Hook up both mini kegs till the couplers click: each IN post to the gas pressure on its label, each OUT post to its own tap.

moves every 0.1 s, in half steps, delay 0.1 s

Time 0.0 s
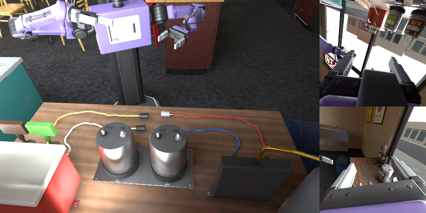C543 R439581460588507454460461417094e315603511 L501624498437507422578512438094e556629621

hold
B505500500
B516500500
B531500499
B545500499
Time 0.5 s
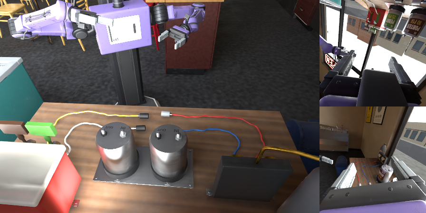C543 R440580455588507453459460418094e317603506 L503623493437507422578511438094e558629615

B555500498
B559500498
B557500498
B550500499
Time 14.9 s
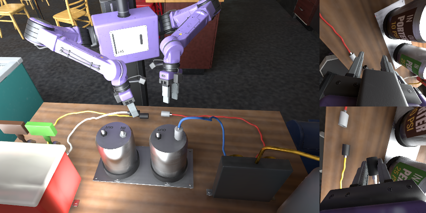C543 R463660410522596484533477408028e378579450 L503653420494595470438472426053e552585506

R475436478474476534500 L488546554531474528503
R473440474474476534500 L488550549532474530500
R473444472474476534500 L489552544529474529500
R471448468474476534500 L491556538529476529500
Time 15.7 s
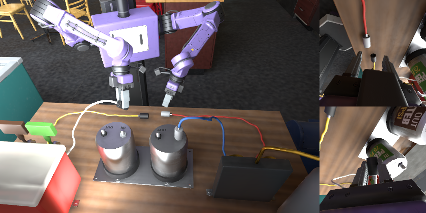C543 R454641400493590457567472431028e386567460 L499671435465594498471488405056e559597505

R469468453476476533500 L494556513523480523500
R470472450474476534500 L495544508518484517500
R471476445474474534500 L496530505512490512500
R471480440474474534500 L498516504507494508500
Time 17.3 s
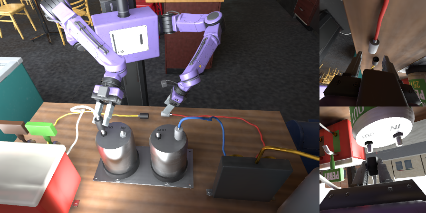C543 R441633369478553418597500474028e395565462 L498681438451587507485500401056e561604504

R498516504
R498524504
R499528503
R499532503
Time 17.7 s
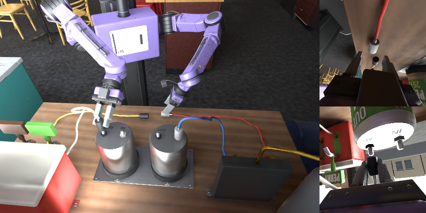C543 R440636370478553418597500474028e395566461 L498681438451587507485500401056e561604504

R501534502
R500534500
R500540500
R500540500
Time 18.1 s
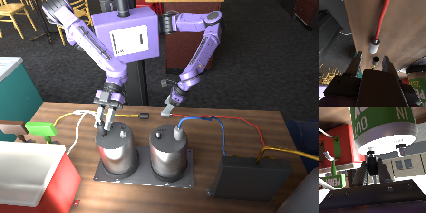C543 R441640370478552417597500474028e397567459 L498681438451587507485500401056e561604504

R497542499
R497542499
hold
hold
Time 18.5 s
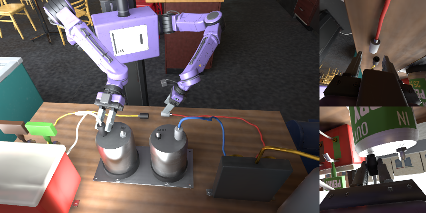C543 R441641370478550416597499474028e398568459 L498681438451587507485499401056e561604504

hold
R497520499
R497508499
R497502499
R497496499
hold
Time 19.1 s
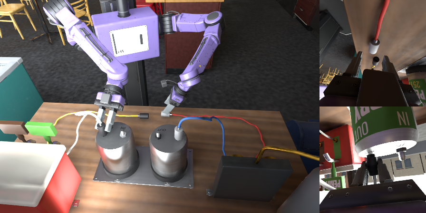C543 R441641370478552418597500474028e397568459 L498681438451587507485500401056e561604504

hold
hold
R498498501
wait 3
R498498501500500500513 L497516502
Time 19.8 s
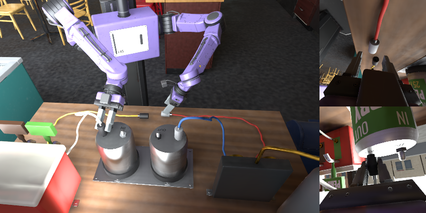C543 R441641370478553418597500474028e397568459 L498681437451587507485500401056e561604504

L494530501
L492546502
L493552500
R502500511502502499500 L496548500
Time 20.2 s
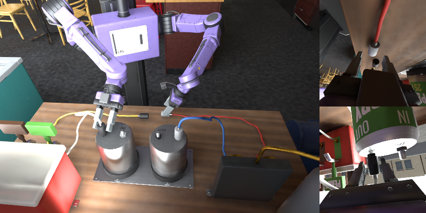C543 R440641370478553418597500474041e397567459 L497685438451587507485500401056e560606503

R506496525 L496538500500500500490
R510494548503506493500 L498524501
R513494567507510489500 L498512501500500500460
R514496581514516480500 L500504500500500500460
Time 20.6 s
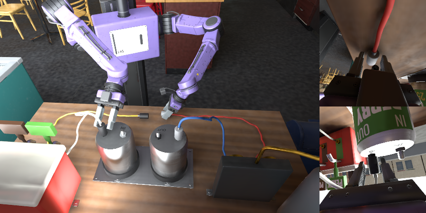C543 R441641375478555419596498472041e396565462 L496693438451587508485500401031e559609500

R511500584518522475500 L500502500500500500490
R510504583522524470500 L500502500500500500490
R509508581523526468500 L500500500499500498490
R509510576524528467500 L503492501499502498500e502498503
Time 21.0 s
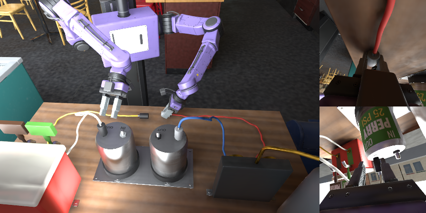C543 R443641389478566428591488461041e391563464 L496693438451587507485500401028e559609500

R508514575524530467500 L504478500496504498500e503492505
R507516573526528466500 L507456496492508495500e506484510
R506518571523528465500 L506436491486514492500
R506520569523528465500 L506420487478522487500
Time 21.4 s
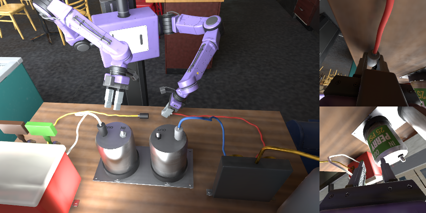C543 R445643400480577440581479446041e387563464 L497690437452588507483498401028e560608502

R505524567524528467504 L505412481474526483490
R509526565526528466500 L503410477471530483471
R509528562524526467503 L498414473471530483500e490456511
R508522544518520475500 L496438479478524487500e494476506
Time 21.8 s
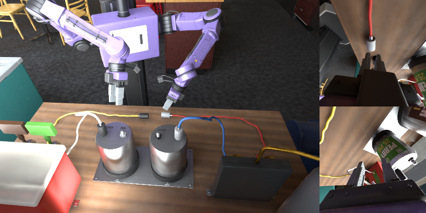C543 R446647413490589456564472428048e377566462 L498674434461592499467485407000e559597504

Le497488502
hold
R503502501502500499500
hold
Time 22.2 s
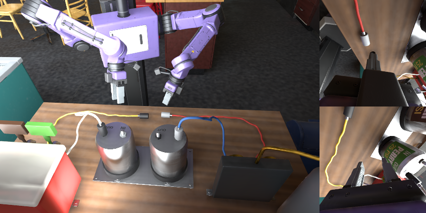C543 R447649417495592461556471423048e375567461 L498668432465594495458480411000e558596505

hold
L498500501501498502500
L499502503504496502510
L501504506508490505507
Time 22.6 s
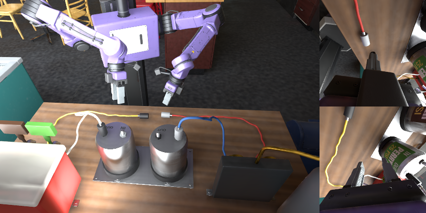C543 R447649417495592462556471423048e375567461 L497668432465594495459480411001e558596505

L502508508513486506531
L502512511517480509500
L500518512519478512540
L500528512520476514516
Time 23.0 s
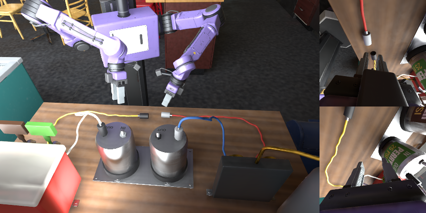C543 R447649417495592462557471423048e375567461 L498669433462592499467486407049e559597505

L500538512520476514500
L502546511522478513500
L501548509518482510500e505532492
L501542506514486508500
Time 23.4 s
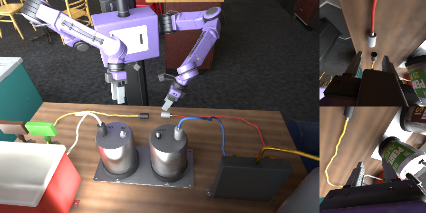C543 R447649417495592462557471423048e375567461 L498676435454589504481495402056e559601503

L499532505509490506500
L499518503
hold
L500502500
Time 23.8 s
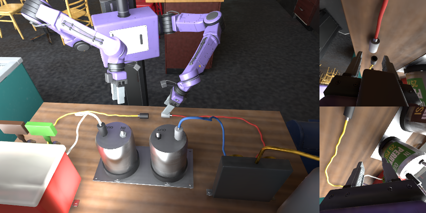C543 R447649417495592462557471423048e375567461 L498681436451587506487500401056e560604503

hold
hold
R503502505501502497500 L498514501
R507504508503506493500 L496530500
R517510516509512488500 L494546501
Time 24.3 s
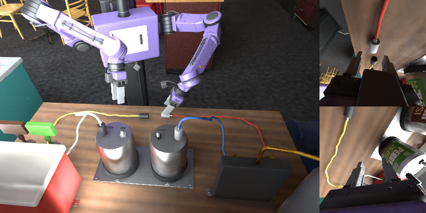C543 R447649417495592462556471422048e375567461 L498682436451587506487500401056e560605502

R526516519514516480500 L493552500500498500500
R534524526519520474500 L494548501
R537528531521524469500 L496538500500498500490e497520490
R542534535524526467500 L497522499e500516496
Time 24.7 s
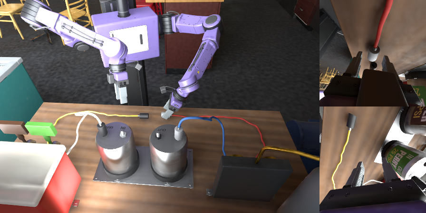C543 R451652421503595470545472415048e374571457 L496691436451587506488500401055e559608500

R541540536523526465505 L498512501500500500460e501512497
R542546535523526465500 L500504500500500500460
R541550533523526465503 L500502500500500500490
R540554532524526467500 L500502500500500500490
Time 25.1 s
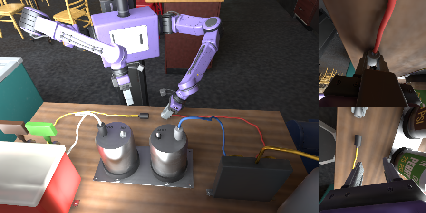C543 R459659427518596481525477406056e371578452 L496692436451587506488500401028e559609500

R537558531524526467500 L500502500499500498490
R535566528524526467500 L500494500499502498500
R533570527523526465500 L499480498496504498500
R528570523523522468500 L497458495492510495500
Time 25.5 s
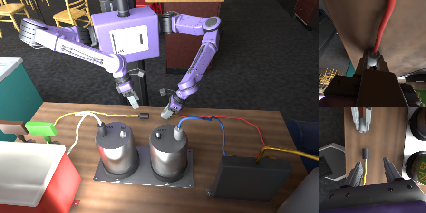C543 R465669432535593490507487401056e369587447 L496692436451587506487499401028e559609500

R523562519520520471500 L498440492486516492500
R515550514514516477500 L496424489478522487500e497458511
R511534510510510485500 L492416484472528484500e496454512
R505520504505506492500 L492414479469532484500e492454510
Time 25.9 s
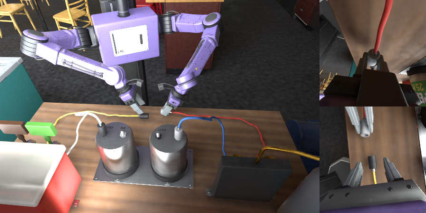C543 R469680435548587496494498400056e367595444 L496682434456590502478491403028e558602502

R502508503 L489418474468532482500e488454507
R500502500 L485422472468532482500e486460504
L483426468468532482500
L481428465468532482500
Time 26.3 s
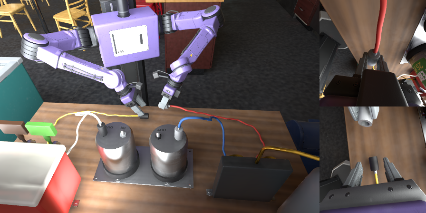C543 R469681435550586496492500400056e367596444 L494670431464593494461479410028e557596503

L479432461466532483500
L479436457466532483500
L476440456466532483500e480482491
L474444453466532483500
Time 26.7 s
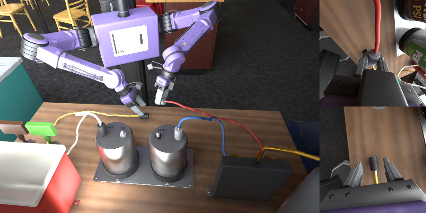C543 R469681435550586496492500400056e367596444 L491658424471594482442468425028e553591502

L473446451465532484500
L471450448465532484500
L470452446465532484500
L469454444464532482500
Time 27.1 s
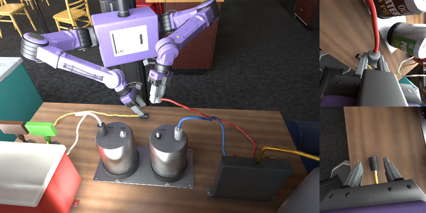C543 R469681435550587496492500400056e367596444 L486649416476592468426461445028e550588500

L468458442464530482500
L467462441464530482500e476504480
L465466442465530484500
L464468440465530484500
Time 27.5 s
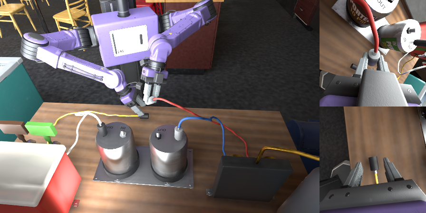C543 R469681435550587496492500400056e367596444 L480641405478585452413461471028e544588496

L464472437465530484500
L462474437464530482500
L463478436464530482500
L462480437464530482500e473524472
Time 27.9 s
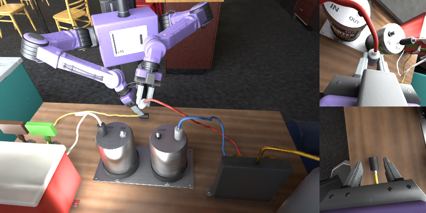C543 R469681435550587496492500400056e367596444 L474636394476576440406466494028e539590492

L462484437464530482500
L461486435464530482500
L461490435464530482500
L460492433464530482500
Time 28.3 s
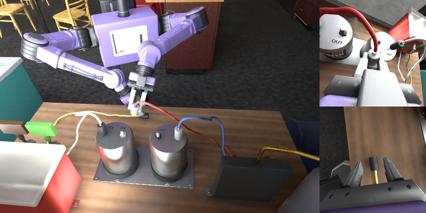C543 R469681435550587496492500400056e367596444 L467634383472566430404477517028e534594487

L462496434464530482500
L465498439465526484500
L471500448468524486500
L476500461477518488500
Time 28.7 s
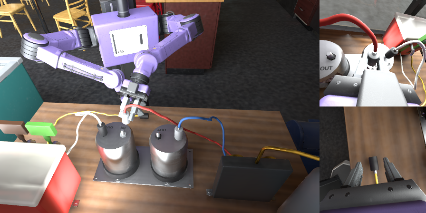C543 R469681435550587496492500400056e367596444 L461633372465554423407492537028e528600482

L483500473484512493500e483528487
L491500485491506496500
hold
hold
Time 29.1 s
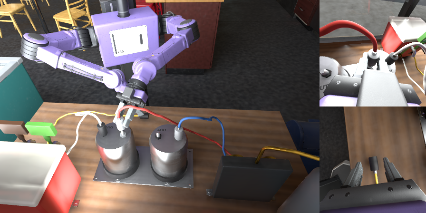C543 R469681435550587496492500400056e367596444 L458633368462548421410500543028e526604481

hold
L502508503
L502516503
L502524503
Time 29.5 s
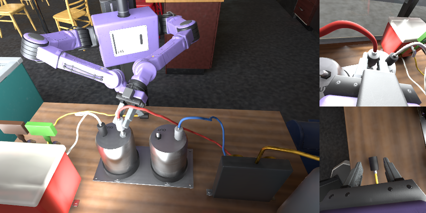C543 R469681435550586496492500400056e367596444 L458634368462548421410500543028e526604481

L501530502
L501532502
L501532502
L501534502
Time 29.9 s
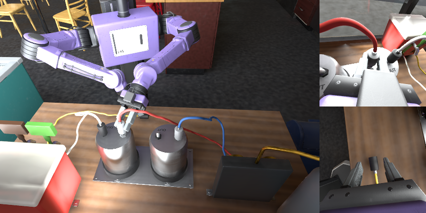C543 R469681435550586496492500400056e367596444 L458639368462547421410500543028e527605481

L499538503
L499538503
L499542503
hold
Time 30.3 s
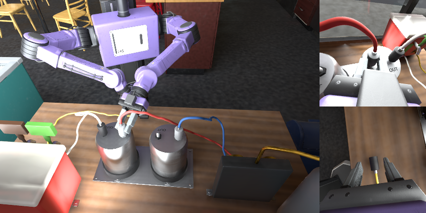C543 R469681435550586496492500400056e367596444 L458641368461545420410500543028e527606480

L499534503
hold
hold
L499520503e498506497
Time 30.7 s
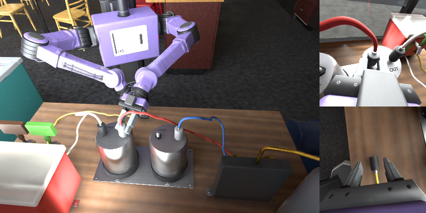C543 R469681436550586496492500400056e367596444 L458641368461545419410500543028e527606480

L499508503e499502498
L499500503
L499496503
hold
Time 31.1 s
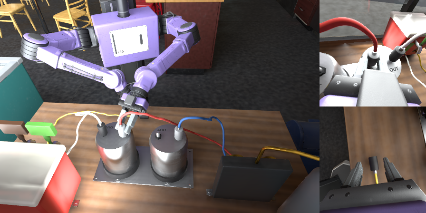C543 R469681435550587496492500400056e367596444 L458641368462547420410500543028e527606481

hold
hold
R501514502 L499496503502500499513
R503530501
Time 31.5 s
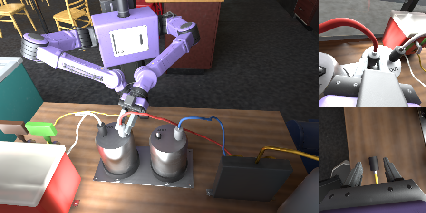C543 R469681435550586496492500400056e367596444 L458641368462548421410500543028e527606481

R505546501
R507552500 L501502502
R506548499 L508502509
R504538500499500498490 L515498521
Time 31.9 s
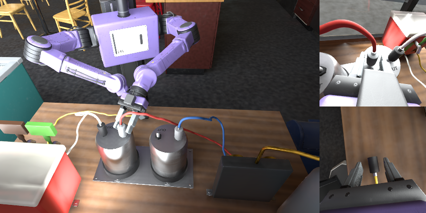C543 R470690435550587496492500400056e371600442 L458641368462548421410500543041e527606481

R503522501 L531490544
R503512501500500500460 L548484564502500499500e575472539
R502504499500500500460 L569478580505500497500e593468554
R500504500500500500490 L585474586510500497504e598468565
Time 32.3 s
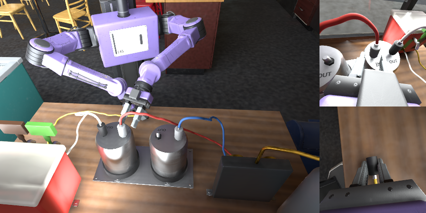C543 R471692435550586496492500400028e372601441 L465639378462549421410500543041e538601486

R500504500500500500490 L601470582513500494500e593466572
R500502500500500500490 L610466574515500493511e586472577
R500494500499498503500 L617464562516502492500e575480574
R502482499498496504500 L622462550518502491511e566490570
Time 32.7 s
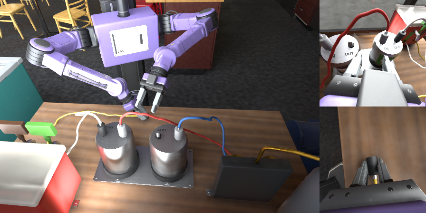C543 R471692435550586496493500400028e372601441 L483633390464556425410500543056e553596499

R502460496492492507500 L625460541518502491500e556500562
R503440493487488513500 L627458533518500491508e548504555
R503426489481482519500 L630458526516500492500e538504547
R503418486477476523500 L633458520516500492500e530506538
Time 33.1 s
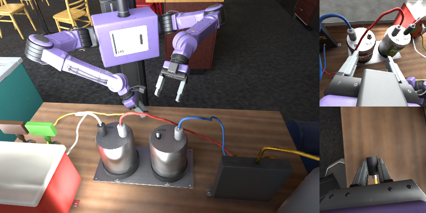C543 R471684434545589493499493400028e373594443 L504626397467565431410500543075e562596509

R505418481476474526500 L635458514516500492500
R507418477474472527500 L632460509515500493500
R508422474474472527500 L621466506515500493500
R510426470473472528500 L608470505513500494500
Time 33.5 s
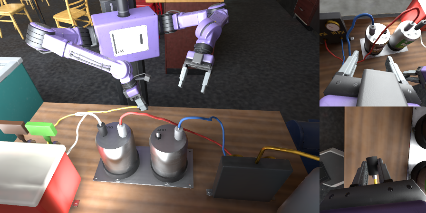C543 R472670430533593486517480404028e378584447 L527620399470572437410500543075e565596513

R511428468473472528500 L581478502
R513432464473474528500 L555484502505500497500
R513436459473474525500 L529492501
R515440458473472525500
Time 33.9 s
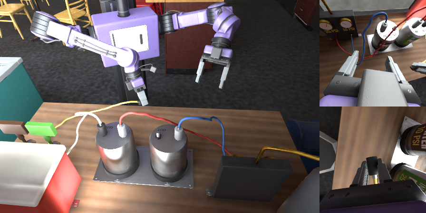C543 R474658424521595475536469412028e385576451 L538617399471575440410500544075e564596513

R515442456474472527500
R516444453473472528500 L500500500
R518448449473472528500
R519452446472472527500
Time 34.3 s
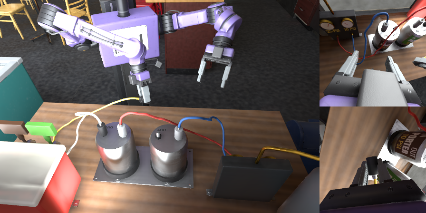C543 R477649416511592464555464425028e393572455 L539617399471575440410500543075e564596513

R518456445472472527500
R519460442472472527500e551486526
R519462442473472528500
R520464441474472527500
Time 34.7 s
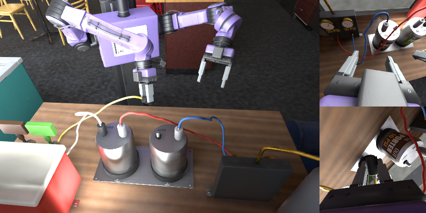C543 R480642407504587450572463442028e402569458 L539617399471575440410500543075e564596513

R521466438474472527500
R519470435472472527500
R518476433472472527500
R518478433472472527500
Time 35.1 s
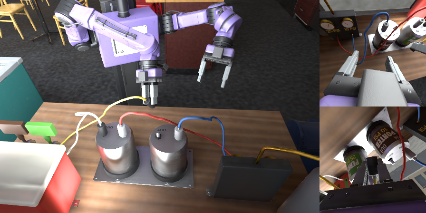C543 R483637397500580440584467457028e407570460 L539617399471575440410500543075e564596513

R519482430473472528500
R519484430473472528500
R518486429473472528500
R518488429473472525500
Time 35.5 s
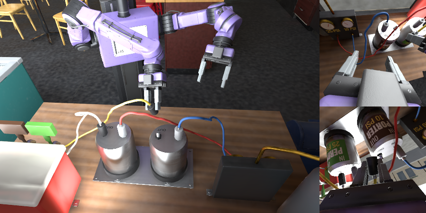C543 R487634384499568426595478479028e415573460 L539617399471575440410500543075e564596513

R516492425473472525500
R514494426473472525500
R512498432475474524500
R510500440478476522500
